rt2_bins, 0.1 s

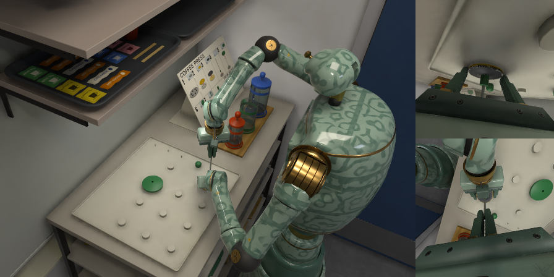R 402 68 184, 0 -1 -100, 77 64 -1, 4. L 402 66 22, 36 -55 -76, 84 54 1, 72. Base. Camera 5 1010 1165, 30 -68 -66, -89 -46 6

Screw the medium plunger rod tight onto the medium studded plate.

0 128 128 128 128 128 128 210 128 128 128 128 128 128 95 128 128 128
